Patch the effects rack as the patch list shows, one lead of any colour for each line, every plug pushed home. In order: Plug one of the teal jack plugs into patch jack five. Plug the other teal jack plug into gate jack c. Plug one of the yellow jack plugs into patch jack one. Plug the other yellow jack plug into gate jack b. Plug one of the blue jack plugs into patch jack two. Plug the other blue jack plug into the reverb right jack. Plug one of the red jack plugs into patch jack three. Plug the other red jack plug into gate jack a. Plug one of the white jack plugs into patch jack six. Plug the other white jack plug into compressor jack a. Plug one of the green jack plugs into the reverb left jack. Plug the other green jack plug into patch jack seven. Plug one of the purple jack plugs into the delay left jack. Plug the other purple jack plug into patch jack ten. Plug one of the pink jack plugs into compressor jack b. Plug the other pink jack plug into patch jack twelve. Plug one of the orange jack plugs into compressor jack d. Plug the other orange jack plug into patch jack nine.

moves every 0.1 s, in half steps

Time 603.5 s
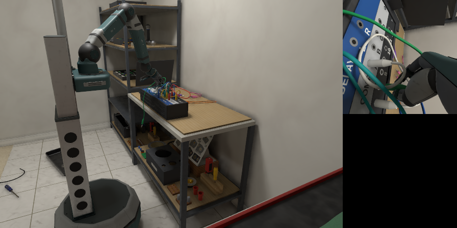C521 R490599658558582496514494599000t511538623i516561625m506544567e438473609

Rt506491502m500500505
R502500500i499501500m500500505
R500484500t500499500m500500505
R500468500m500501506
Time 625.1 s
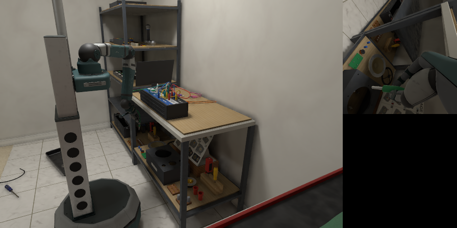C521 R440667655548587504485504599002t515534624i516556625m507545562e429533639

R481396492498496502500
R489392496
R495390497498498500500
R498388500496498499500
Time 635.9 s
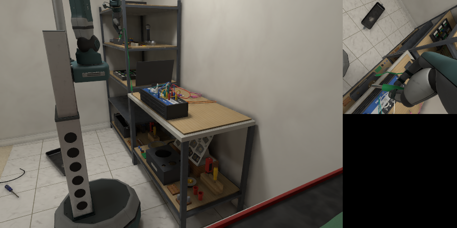C521 R420506641539587469460546579002t516535624i516557625m507545562e390431553

R508598483
R514600481502500498500
R523602480505506497500
R531602478509510498500
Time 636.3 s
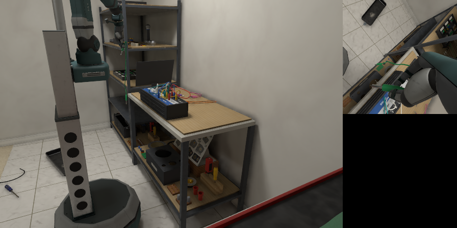C521 R423527638539587470462545581002t516535624i516557625m507545562e390431555

R541598478509514496500
R548596477511518496500
R556590475511522494500
R565586473511524494500
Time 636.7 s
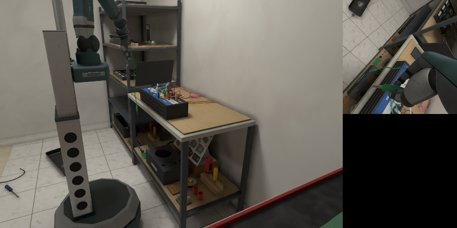C521 R433547633538588471475540588002t516535624i516557625m507545562e393431563

R578576472509526494500
R586568471509528494500
R593560469510530492500
R597556468510530490500
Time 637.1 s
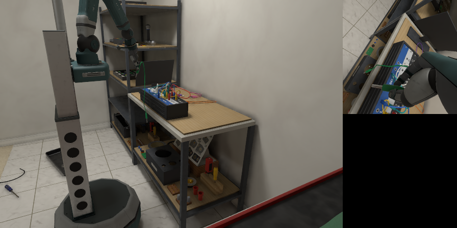C521 R450561627535588469495535594002t516535624i516557625m507545562e402432575

R599548466511530488500
R600542464513528486500
R600536462514528483500
R596532463516526481500
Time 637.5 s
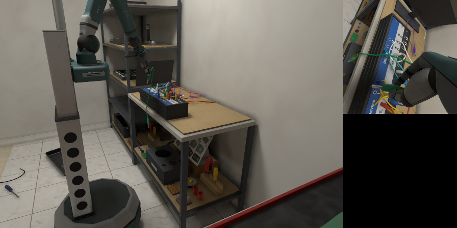C521 R469570621537588470516526595002t516535624i516557625m507545562e415436582

R580530472517520477500
R559528482518512473500
R541526490518508471500
R531528496518504471500
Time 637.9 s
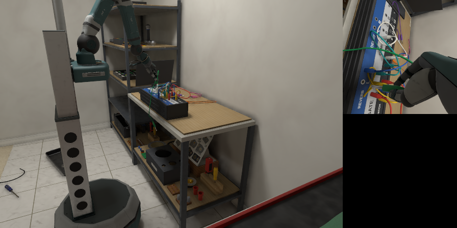C521 R480576618550584477528509596002t516535624i516557625m507545562e427442586

R524542501516502475500
R520556502512502480500t503521491
R516562503509502486500
R511560504506500491500
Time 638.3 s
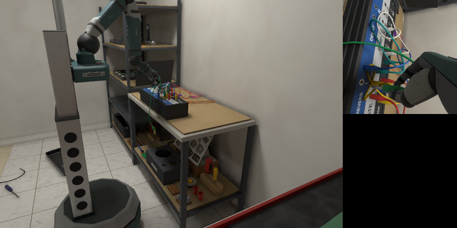C521 R484585619559579483529499596002t516535624i516557625m507545562e441454594

R505538503503500495500t502522492i504477490
hold
hold
hold
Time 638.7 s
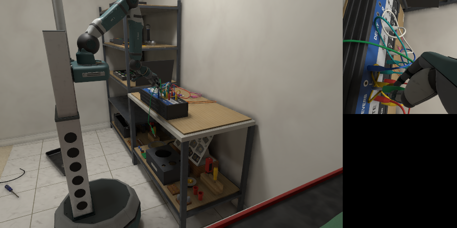C521 R485590619561578484529497596002t514534624i516556625m507545562e445459597

hold
hold
hold
hold
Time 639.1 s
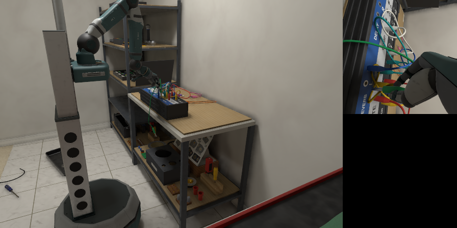C521 R485590619561578484529497596002t513534624i516556625m507545562e445459597

hold
hold
hold
hold
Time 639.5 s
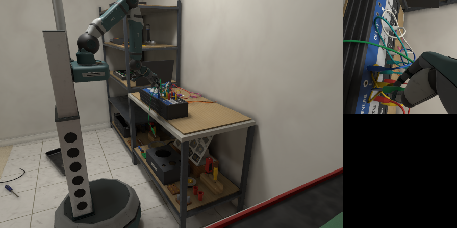C521 R485590619561578484529497596002t513534624i516556625m507545562e445459597

hold
hold
hold
hold
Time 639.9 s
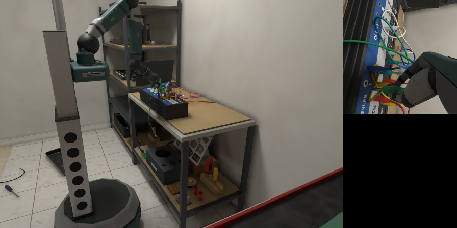C521 R485590619561578484529497596002t513534624i516556625m507545562e445459597

hold
hold
hold
hold
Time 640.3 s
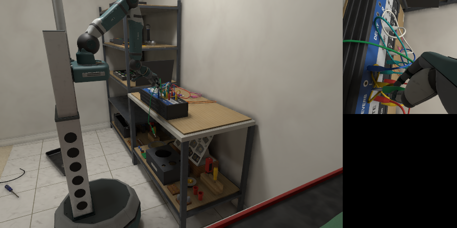C521 R485590619561578484529497596002t513534624i516556625m507545562e445459597

R501510504512508503500
R501518506522514503500
R501516504518512502500
hold
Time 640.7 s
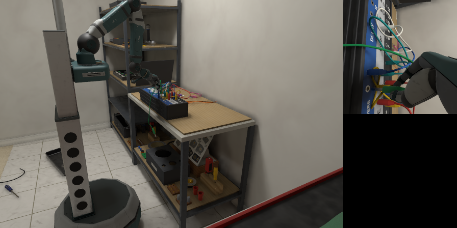C521 R485593620559580488536487592002t513534624i516556625m507545562e448463599

hold
hold
hold
hold
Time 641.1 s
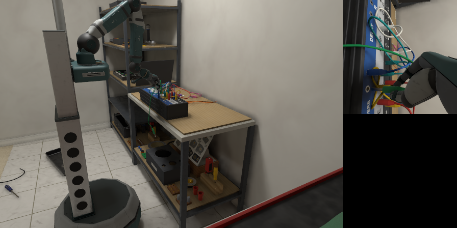C521 R485593620559580488536487592002t513534624i516556625m507545562e448463599

hold
hold
hold
R498506500502500498500
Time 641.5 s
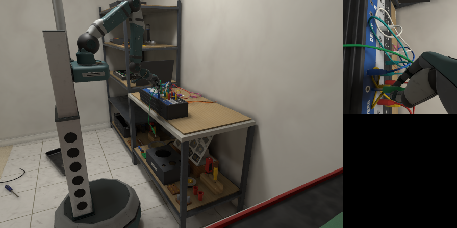C521 R485593620559580488536487592002t513534624i516556625m507545562e448463599

R498512500503500497500
R498516500
R500514500
R500514500
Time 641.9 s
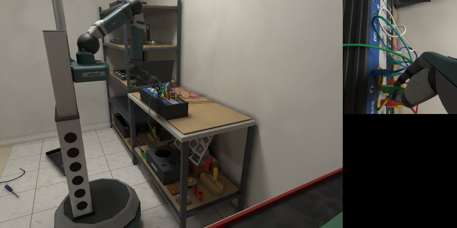C521 R485596620560579489536486592002t513534624i516556625m507545562e451467601

R500514500
hold
hold
hold
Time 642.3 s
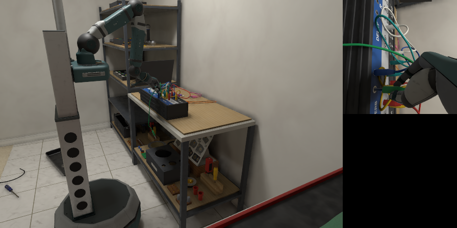C521 R485597620560579489536486592002t513534624i516556625m507545562e452469602

hold
hold
hold
hold
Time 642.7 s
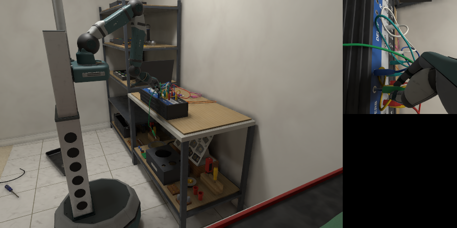C521 R485597620560579489536486592002t513534624i516556625m507545562e452469602

hold
hold
hold
R500504498t506535484i507467482m500500501
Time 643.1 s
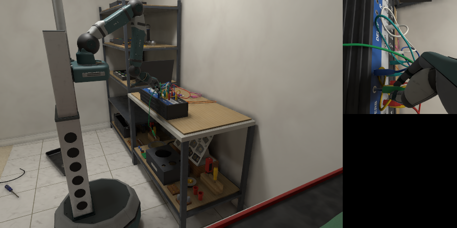C521 R485597620560579489536486592002t513534624i516556625m507545562e452469602

R500506498t508543476i509460473
R500508498t508544475i509459472
R500512498
R500514498i509458472
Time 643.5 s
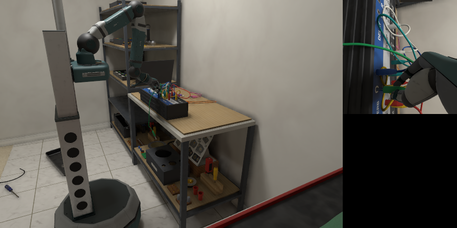C521 R485598620560579489536485592000t511535624i516556625m507545563e453471602

R499512496
R497506495
Rt510543475i509457471
R498504500
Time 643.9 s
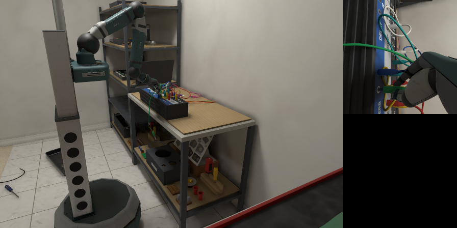C521 R485599620560579489536485592000t511536624i516557625m507545563e453472602

R500504498
R503504497
R503504497
hold
hold
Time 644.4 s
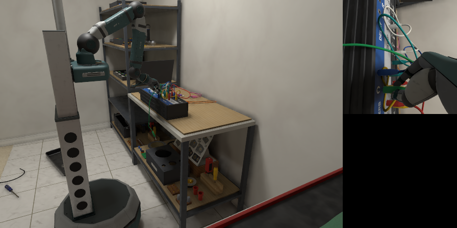C521 R485599620560579489536485592000t511536624i516556625m507545563e453472603

R500502498t510541477i509459473
R500498500t509539479i508460475
Rt508530487i506469484m500500502
Rt505512496i502489495m500497505
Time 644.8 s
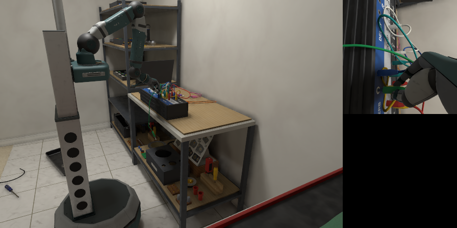C521 R485599620560579489536485592000t511535624i516556625m507545563e453471603

Rt504498500i499505499m499499509
Rt504496500i499507500m499499508
Ri499507500m499501507
Rt503497501i499506501
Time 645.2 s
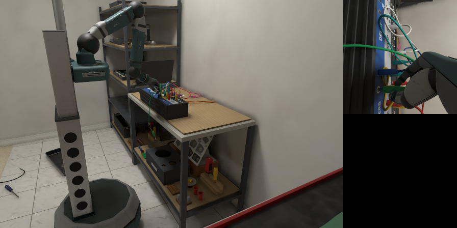C521 R485599620560579489536485592005t514532624i516560625m506543572e453471602

Rt501499501i499506501m500501504
R502496500
R502484500t499501500
R502472500i499504500
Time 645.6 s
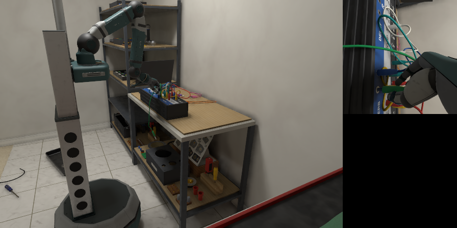C521 R485598620560579489536485592009t516530625i515564626m506544576e452470602

R502468498495500503500
R503470497492498507500i500498500m500500499
R503476497490498508500i500497500
R502480498490498508500
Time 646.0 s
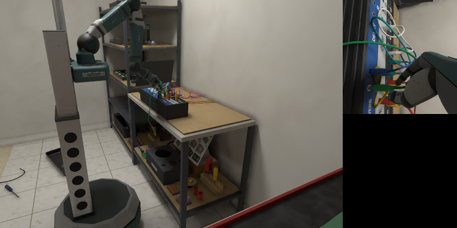C521 R485593620557581486535491593008t515531625i515564626m506544576e448462599

R500488498492498507500m500500499
Ri500499500
hold
Rt500506500i501495500
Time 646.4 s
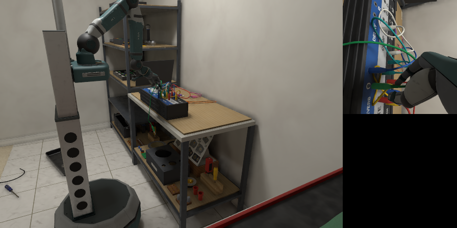C521 R485591619555582484535495594007t515531625i515563625m506543574e445459597

hold
Rt500506500i501495500
Rt500506500i500494500
Rt500505500i500494500
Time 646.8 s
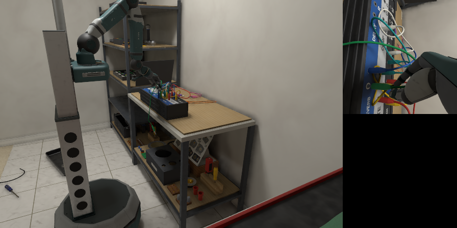C521 R485591619555582484535495594000t515537625i516559626m506543574e445459597

R500500500t500506499i501493499
Rt500507499i501492498
R500506500i501496499
R500514498t500505500
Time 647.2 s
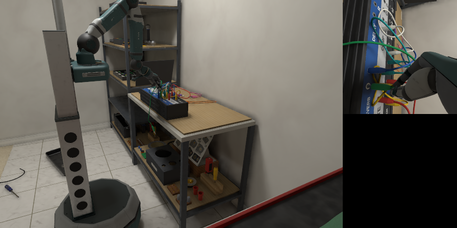C521 R485591619555582484535495594000t515541625i516557627m506543574e446459597

R500518498t501514495i503482494m500500498
R503520497500502500500t503527487i506469486m500500497
R505522497t506536479i509460477m500500497
R503526497t505535481i508463480m500500497
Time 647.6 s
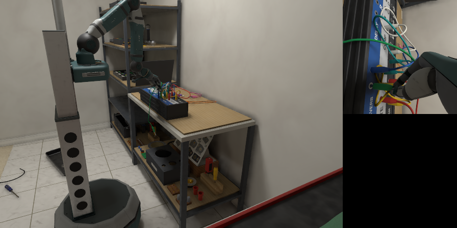C521 R485594619556582484535494593000t514541625i516556626m506543572e448462598

R503528497t504530485i506468484m500500497
R503526497t503525489i505472488m500500497
R502528498t502520492i504477491m500500497
R503530497t502515494i503482493
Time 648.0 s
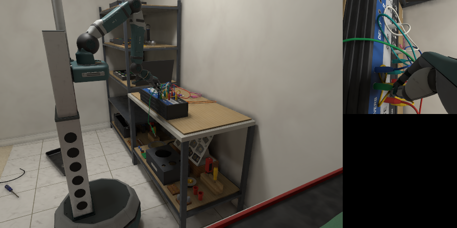C521 R485596619556581484535494593000t515541625i516556626m506543568e450465600

R501528494t501511496i502488496
R499528494t502509497i502489496m500500502
R501526496
R500520500t505508498i502486496
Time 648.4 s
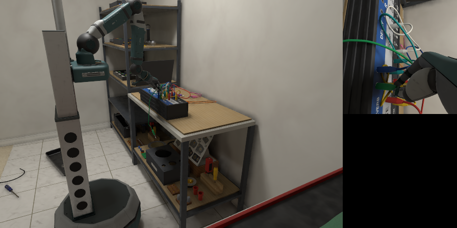C521 R485598619556581484535494593000t510543624i515559627m506543569e451466600

R502518498t506509498i503484496m500500501
R505514497t507511497i503483495
hold
Rt506513496i503482494
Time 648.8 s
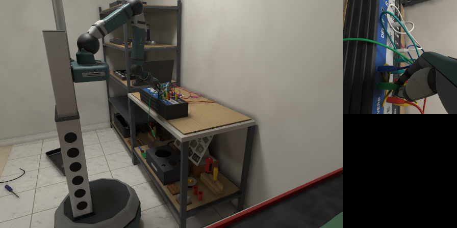C521 R486599619556581484535494593000t510542624i516557627m506543569e451467600

Rt506514495i503481493
hold
Rt506516494i503479492m500500499
hold
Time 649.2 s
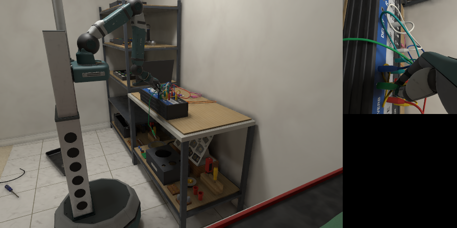C521 R486599619556581484536494593000t511543624i516557627m506543569e451467600

Rt506517493i504478491
Rt506518493i504477491m500500499
R498506498t506519493i504476490
R500504500i504476490
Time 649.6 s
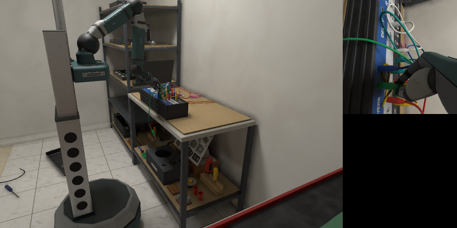C521 R486599619556581484536494593000t511543624i517556627m506543568e451467600

Rt506512495i502483493m500500501
Rt505498499i500496497m500500504
Rt504489500i499507499m500500506
Rt504487501i499510500m500500503
